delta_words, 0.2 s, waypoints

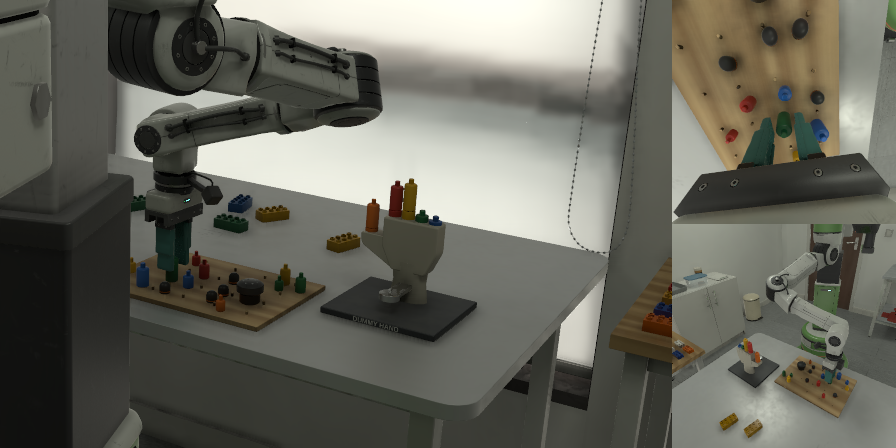R -233 604 1706, 0 100 0, -48 0 -88, 30. Base. Camera 651, 2 29 96, 100 -6 0

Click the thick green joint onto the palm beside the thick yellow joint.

R down 3 tipaway 0 B500500500
